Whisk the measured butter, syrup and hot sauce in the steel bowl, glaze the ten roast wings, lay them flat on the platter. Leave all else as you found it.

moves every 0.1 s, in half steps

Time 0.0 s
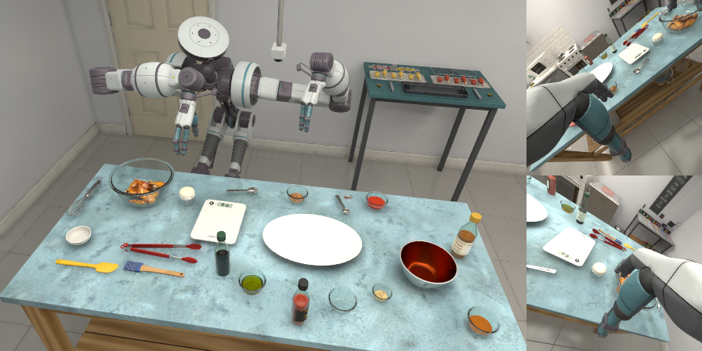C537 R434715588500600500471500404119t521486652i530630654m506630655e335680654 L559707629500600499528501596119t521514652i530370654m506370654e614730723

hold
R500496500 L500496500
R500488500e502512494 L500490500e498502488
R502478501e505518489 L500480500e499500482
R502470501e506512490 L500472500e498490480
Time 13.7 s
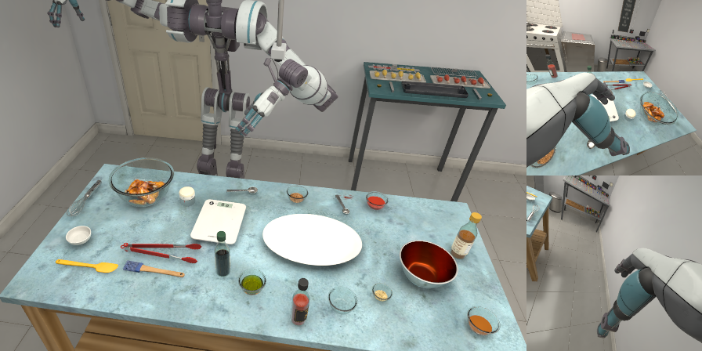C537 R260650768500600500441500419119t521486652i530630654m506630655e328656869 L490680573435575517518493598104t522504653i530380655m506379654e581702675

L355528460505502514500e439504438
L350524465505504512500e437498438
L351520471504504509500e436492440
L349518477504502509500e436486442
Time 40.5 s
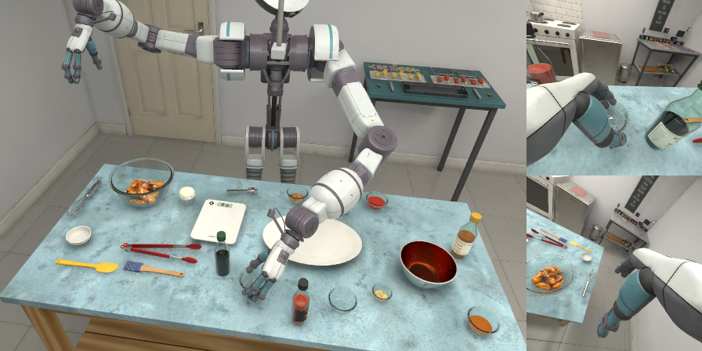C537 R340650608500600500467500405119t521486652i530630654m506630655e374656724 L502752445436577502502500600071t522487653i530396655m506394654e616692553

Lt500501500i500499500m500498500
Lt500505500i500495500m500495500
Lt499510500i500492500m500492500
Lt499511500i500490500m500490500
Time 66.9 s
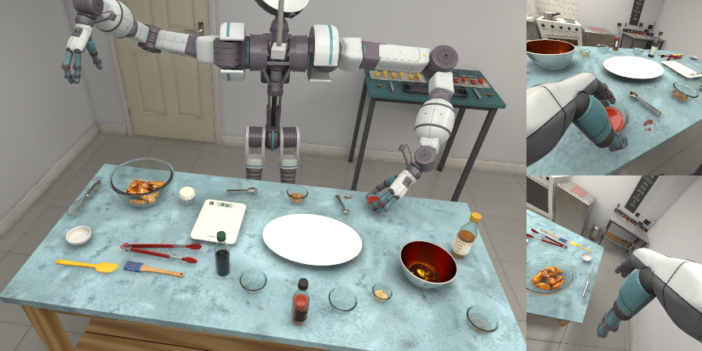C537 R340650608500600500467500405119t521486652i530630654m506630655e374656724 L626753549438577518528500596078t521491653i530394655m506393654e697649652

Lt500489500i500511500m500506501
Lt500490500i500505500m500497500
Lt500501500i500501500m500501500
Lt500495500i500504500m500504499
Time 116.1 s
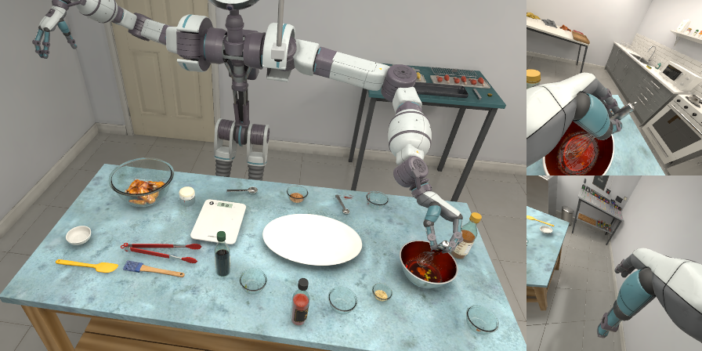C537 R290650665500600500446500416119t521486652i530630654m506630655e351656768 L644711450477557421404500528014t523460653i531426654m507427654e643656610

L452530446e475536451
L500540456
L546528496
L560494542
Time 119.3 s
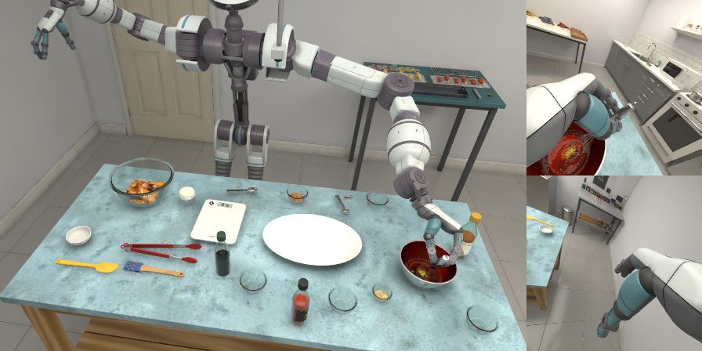C537 R290650662500600500446500416119t521486652i530630654m506630655e351656768 L645717443477558422404500528014t523460653i531426654m507427653e639661604

L498496575
L467490565
L461466508
L479464454
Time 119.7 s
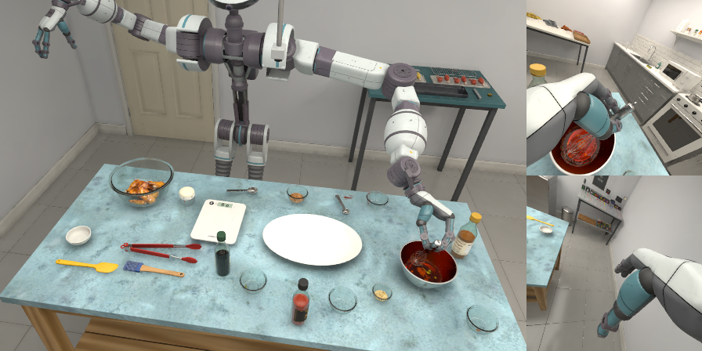C537 R289650665500600499446500416119t521486652i530630654m506630655e351656768 L641712451477557421404500528014t523460653i531426654m507427653e643655611

L519494431
L550530451
L541536504
L505514552
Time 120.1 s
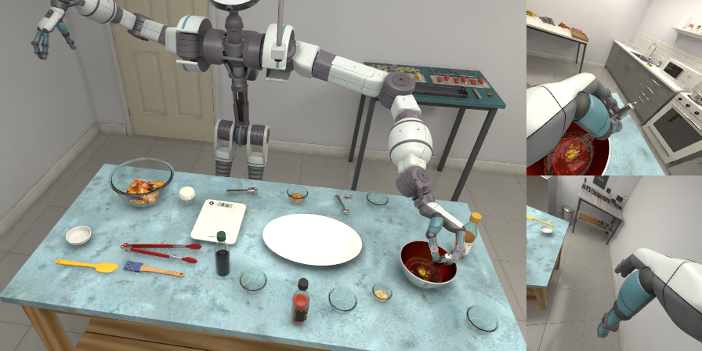C537 R290650663500600500446500416119t521486652i530630654m506630655e351656768 L647717445477558422404500529014t523460653i531426654m507427653e640660605

L464496562
L440490537
L460476485
L503466449
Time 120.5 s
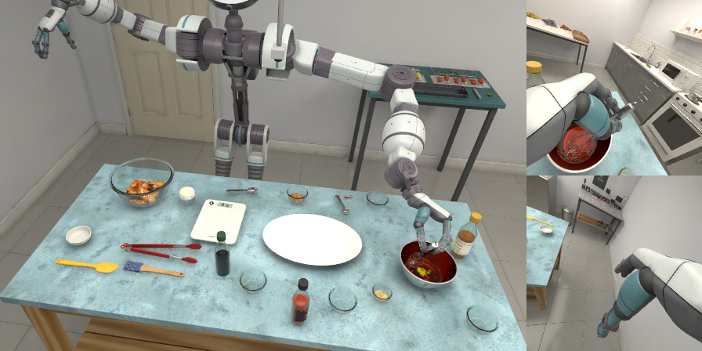C537 R289651665500600500446500416119t521486652i530630654m506630655e351656768 L639713449477557421404500528014t523460653i531426654m507427653e642657610

L550492453
L565528485
L534536528
L480514547
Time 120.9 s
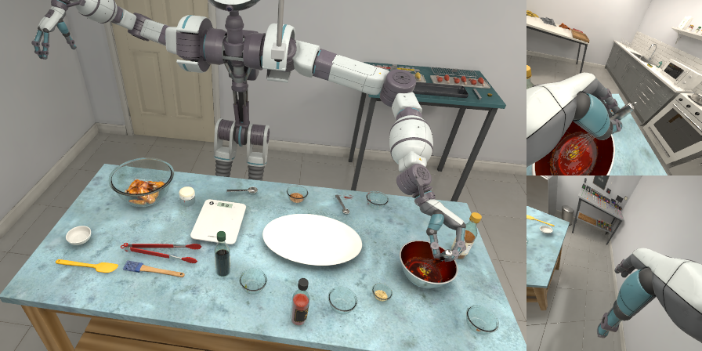C537 R290650663500600500446500416119t521486652i530630654m506630655e351656768 L647717448477558422404500528014t523460653i531426654m507427653e641659607

L440498531
L431492500
L471478468
L524466458e491500479
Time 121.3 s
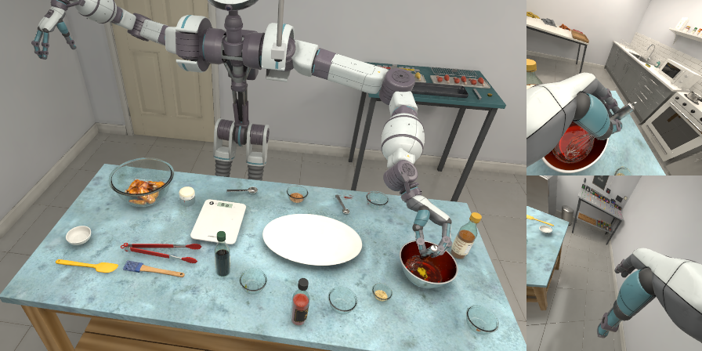C537 R289651664500600500446500416119t521486652i530630654m506630655e351656768 L638713447477558422404500528014t523460653i531426654m507427653e641659608

L565488485
L566524523
L520536542
L464516529
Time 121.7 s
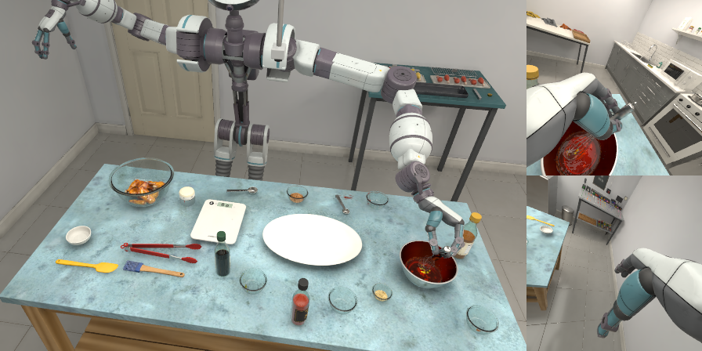C537 R290650664500600500446500416119t521486652i530630654m506630655e351656768 L646716450477557422404500528014t523460653i531426654m507427653e642657609

L430500494t505469488i498519492m500511495
L440494462t504472490i498517493m500510495
L488476457t505469488i498519493m500511495
L540464480t505466486i500521491m500512494
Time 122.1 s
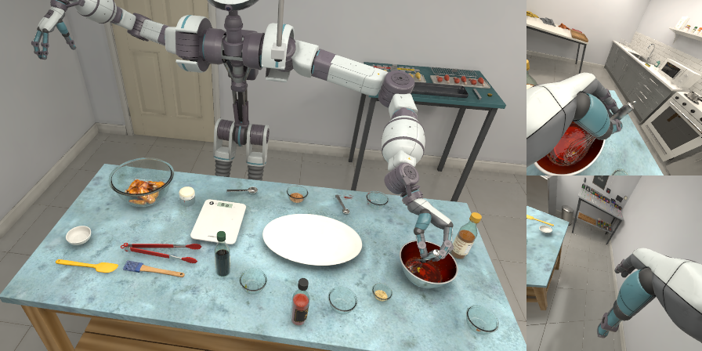C537 R289651663500600500446500416119t521486652i530630654m506630655e351656768 L639714444477558422404500528014t523460653i529425654m506428653e640660605

L564486523
L550522556t504466486
L498534543
L454516502
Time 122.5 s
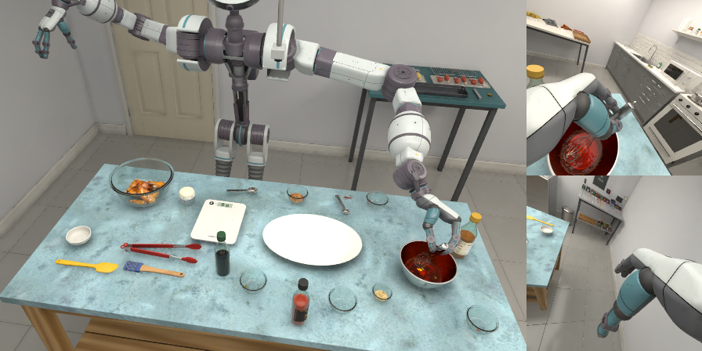C537 R290650665500600500446500416119t521486652i530630654m506630655e351656768 L645716452477557421404500528013t523460653i530426654m506428653e643656611

L441504456
L465498436t503472489i499518493m501510495
L509476460t503473490i499517494
L545456502t503469488i499519492m501511495
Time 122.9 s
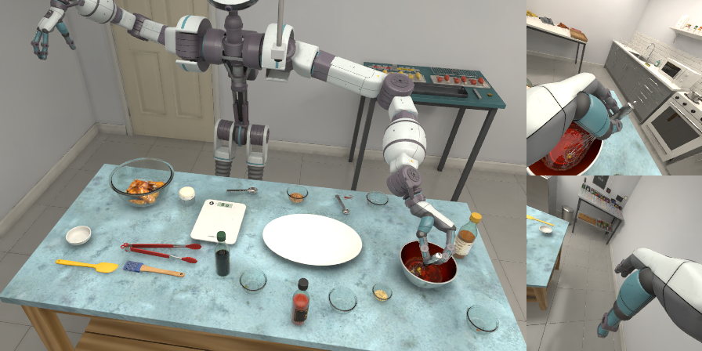C537 R289651663500600500446500416119t521486652i530630654m506630655e351656768 L640714442477558422404500528014t523460653i530425654m507427653e639661604

L547458520t504466486i499522491m500512494
L520480515
hold
L497502496
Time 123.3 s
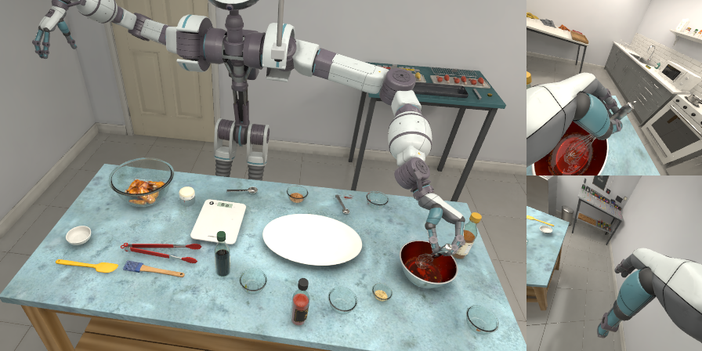C537 R290650665500600500446500416119t521486652i530630654m506630655e351656768 L644710445477558422404500528013t523460653i530425654m506428653e641658607

hold
hold
hold
L505496503
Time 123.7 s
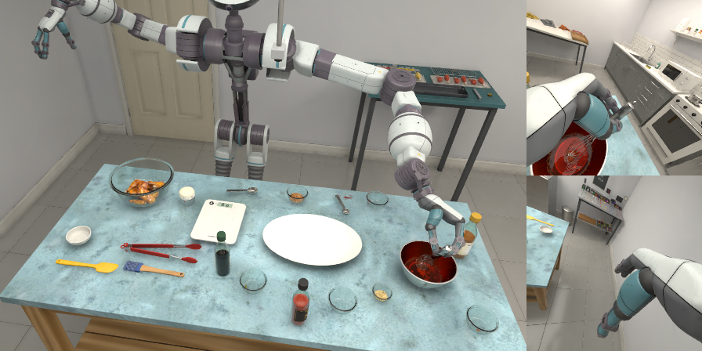C537 R290650664500600500446500416119t521486652i530630654m506630655e351656768 L645710445477558422404500528013t523460653i530425654m506428653e641658607

L504496501
hold
L500500500
hold
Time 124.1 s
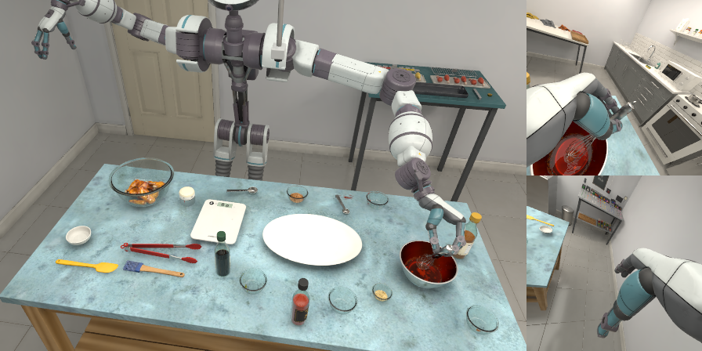C537 R289650664500600500446500416119t521486652i530630654m506630655e351656768 L645710445477558422404500528013t523460653i530425654m506428653e641658607

Lt503466486
L505506505
L516530516
L512546529
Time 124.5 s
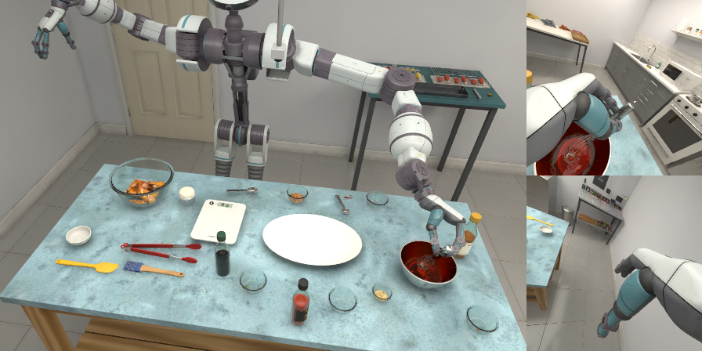C537 R289650664500600500446500416119t521486652i530630654m506630655e351656768 L647714447477558422404500528013t523460652i530425654m506428653e642658608

L467536539
L435512523
L456498462e481526464
L508498424e470538442
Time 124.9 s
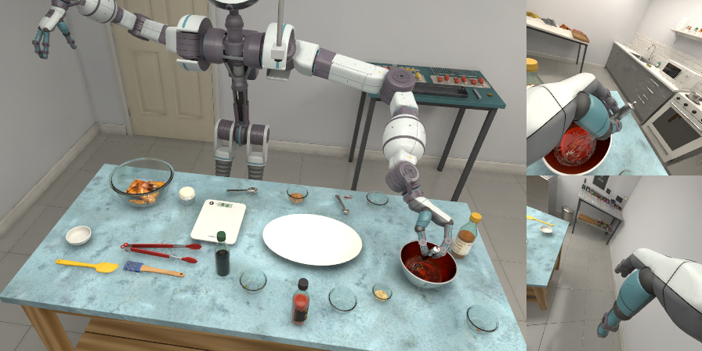C537 R289650665500600500446500416119t521486652i530630654m506630655e351656768 L640716446477557421404500528014t522460652i530426654m506427653e642659608

L558500470
L564508541
L500494571
L433492542
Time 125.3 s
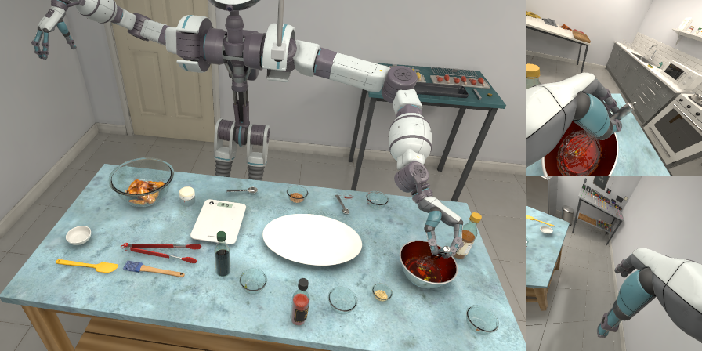C537 R290650664500600500446500416119t521486652i530630654m506630655e351656768 L645716451477557421404500528014t522460652i530426654m506427653e643656610

L440498464
L499502417
L557508462
L566506537
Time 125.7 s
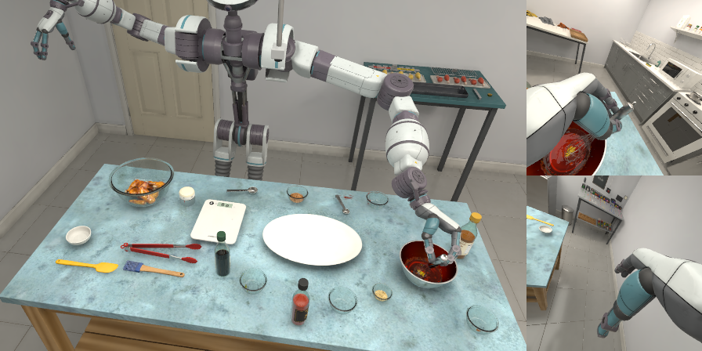C537 R289651662501600500446500416119t521486652i530630654m506630655e351656768 L645717443477558422404500528013t522460652i530426654m506427653e639662604

L503496576
L434490548
L440494464e481528462
L498504413e467544438
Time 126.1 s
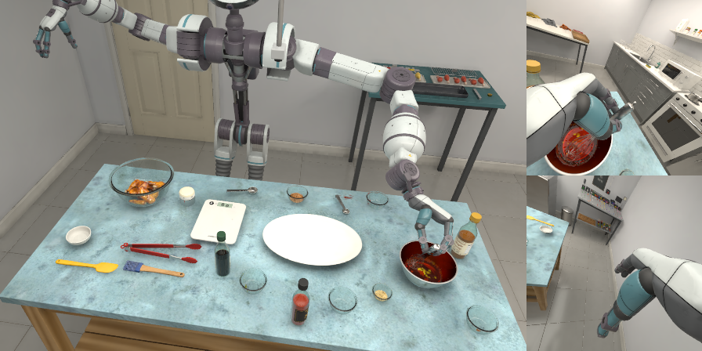C537 R289651666500600499446499416119t521486652i530630654m506630655e351656768 L640715447477557421404500528014t522460652i530426654m506427653e642658608

L557510458
L566508537t503466486
L503496576
L434488548
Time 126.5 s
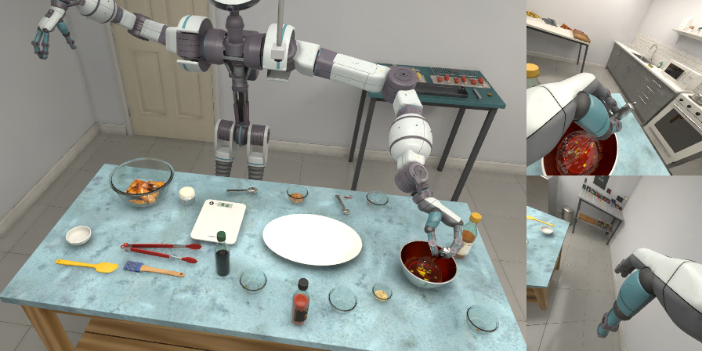C537 R291650664500600500446500416119t521486652i530630654m506630655e351656768 L645717451477557421404500528014t522460652i530426654m506427653e643656610

L439494466
L496502416
L557510458
L568508535
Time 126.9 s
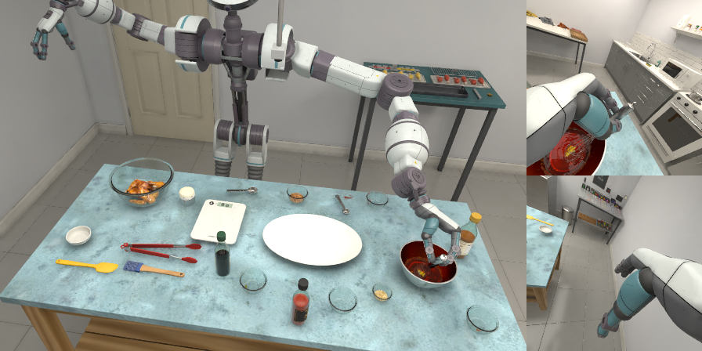C537 R289651662501600500446501416119t521486652i530630654m506630655e351656769 L645717443477558422404500528014t522460652i530426654m506427653e639662604

L505496576
L434490548
L439494466e481528462
L496502414e467544438
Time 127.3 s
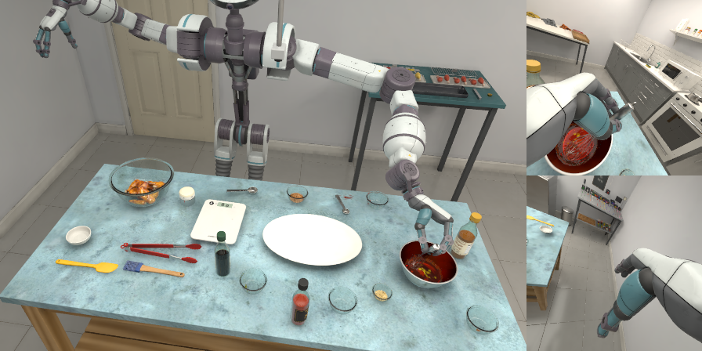C537 R289651666500600499446499416119t521486652i530630654m506630655e351656769 L640715447477557421404500528014t522460652i530426654m506427653e642658608

L557508458
L568508537
L505496576
L434490548
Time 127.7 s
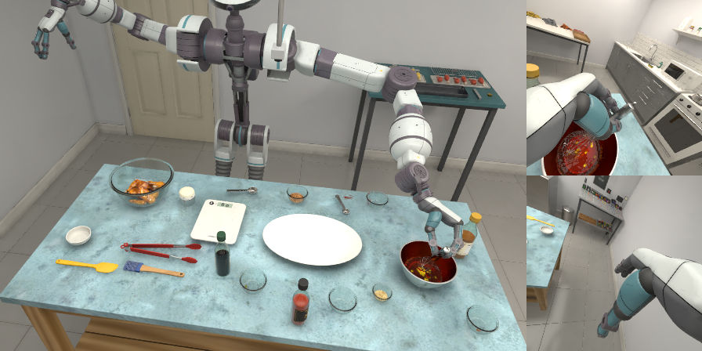C537 R291650664500600500446500416119t521486652i530630654m506630655e351656768 L645717451477557421404500528014t522460652i530426654m506427653e643656610

L438496464
L496502414
L557510458
L568508537
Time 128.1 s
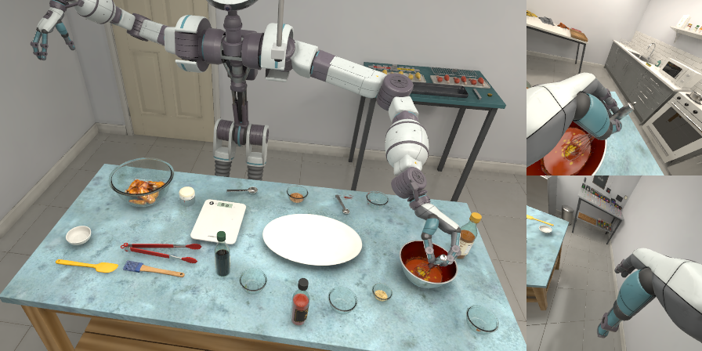C537 R289651662501600500446501416119t521486652i530630654m506630655e351656769 L645718443477558422404500528014t522460652i530426654m506427653e639662604

L505494576
L434490548
L438494464e480528460
L496502414
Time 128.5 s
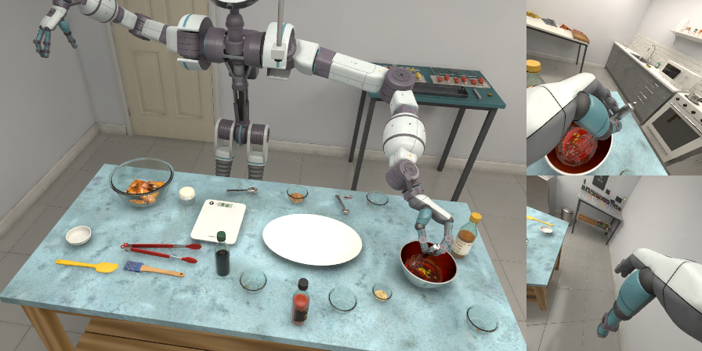C537 R289651666500600499446499416119t521486652i530630654m506630655e351656769 L640715447477557421404500528014t522460652i530426654m506427653e642658608

L557508458
L570508535
L512494569
L444490544
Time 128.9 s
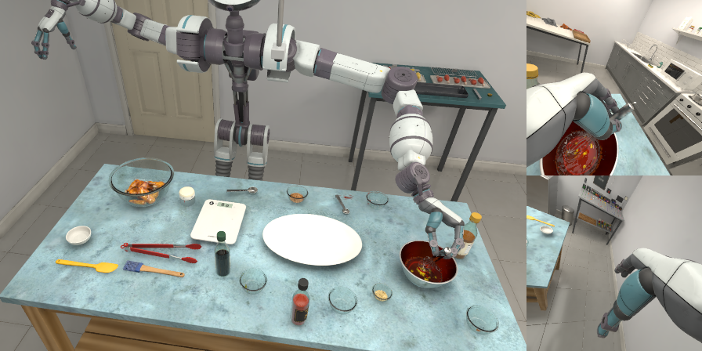C537 R291650664500600500446500416119t521486652i530630654m506630655e351656768 L646717451477557421404500528014t522460652i530426654m506427653e643657610

L445494483
L487502439
L508510444
hold
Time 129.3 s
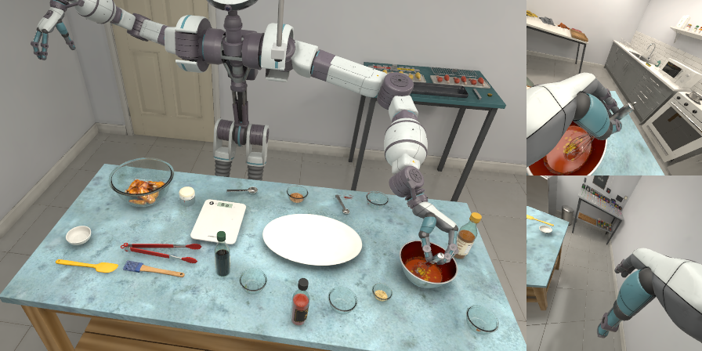C537 R289651663501600500446500416119t521486652i530630654m506630655e351656768 L641717443477558422404500528014t522460652i530426654m506427653e640661605

hold
hold
hold
hold
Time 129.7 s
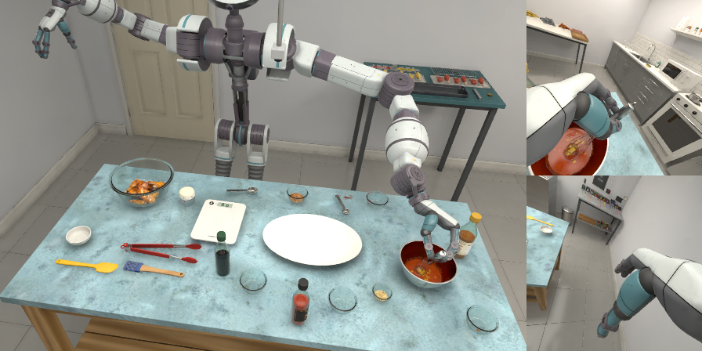C537 R289650665500600499446500416119t521486652i530630654m506630655e351656768 L642716444477557421404500528014t522460652i530426654m506427653e640661605

hold
L499506492
L497502494
L496500499
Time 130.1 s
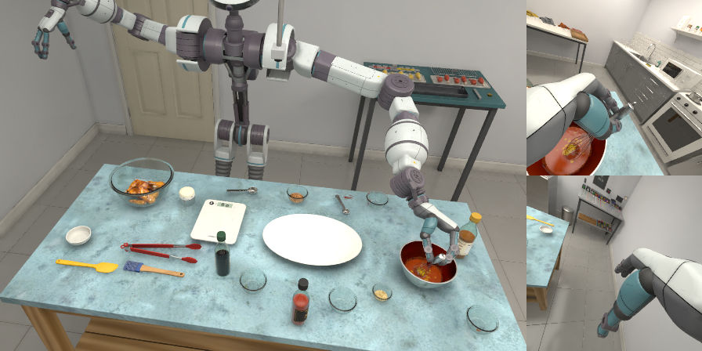C537 R290650664500600500446500416119t521486652i530630654m506630655e351656768 L642717443477558422404500528014t522460652i530426654m506427653e639662604

hold
hold
hold
hold
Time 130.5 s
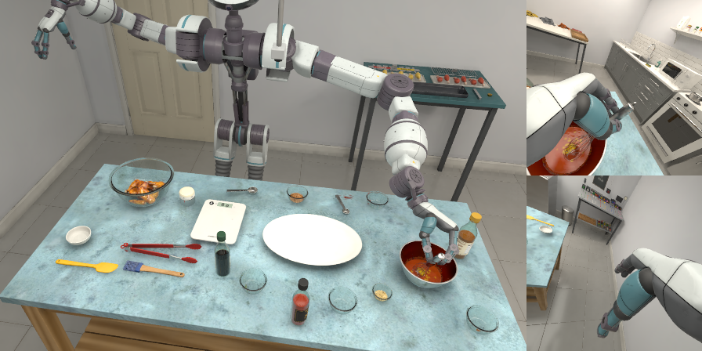C537 R289650664500600500446500416119t521486652i530630654m506630655e351656768 L641717443477558422404500528014t522460652i530426654m506427653e639662604

hold
hold
hold
hold
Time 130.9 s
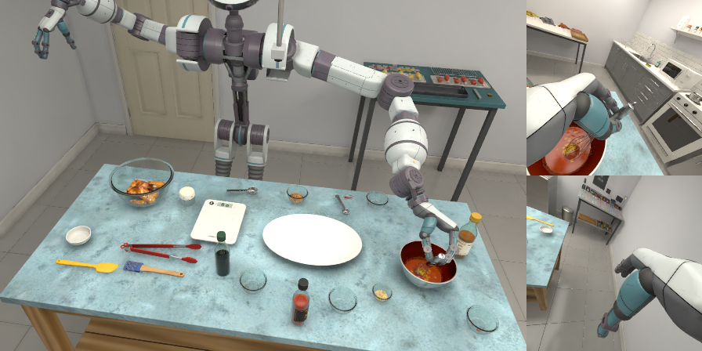C537 R290650664500600500446500416119t521486652i530630654m506630655e351656768 L641717443477558422404500528014t522460652i530426654m506427653e639662604

hold
hold
hold
L508498529
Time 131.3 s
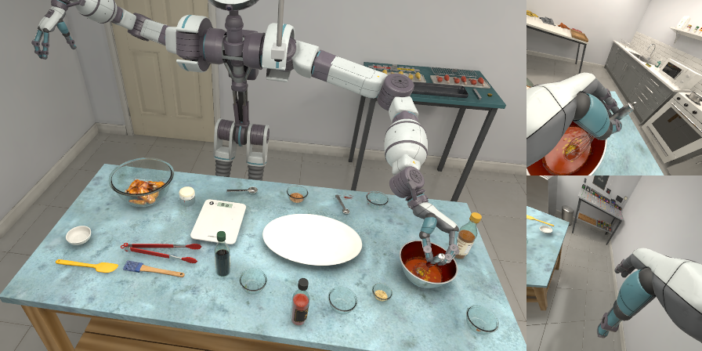C537 R290650664500600500446500416119t521486652i530630654m506630655e351656768 L641717443477558422404500528014t522460652i530426654m506427653e639662604

L515496546
L508496511
L491498463
L494502497
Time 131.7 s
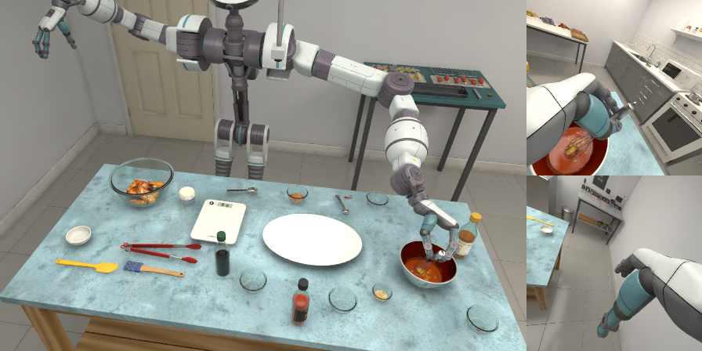C537 R290650665500600500446500416119t521486652i530630654m506630655e351656768 L641716444476557422404500529014t522460652i530426654m506427653e640661605

L508504553
L510498517e508484511
L496494446e473532451
L491498477
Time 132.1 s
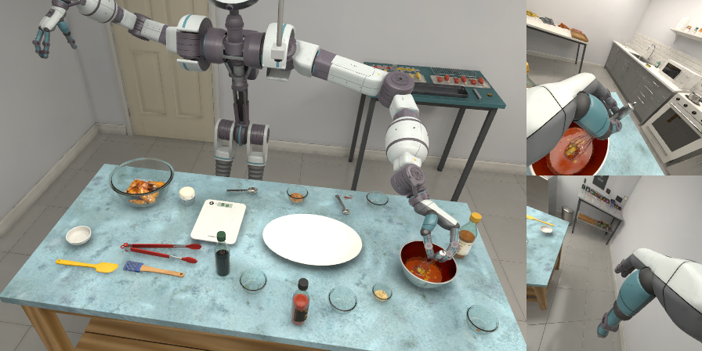C537 R290650666500600499446500416119t521486652i530630654m506630655e351656768 L642716443476557421404500529014t522460652i530426654m506427653e640661605

L499506551
L507506523
L505496449
L495498478
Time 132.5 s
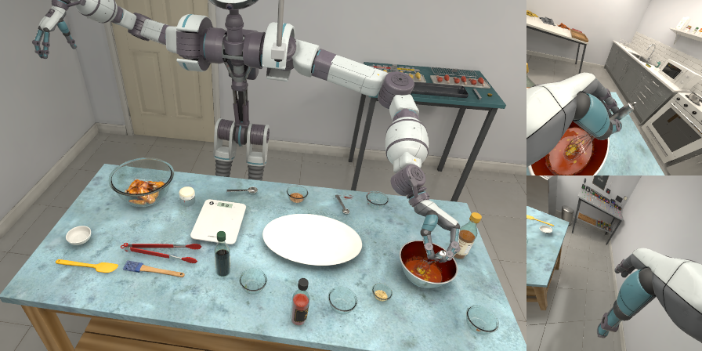C537 R290650665500600500446500416119t521486652i530630654m506630655e351656768 L643716443476557422404500529014t522460652i530426654m506427653e640661605

L491504554
L503500524
L511494450
L497500476
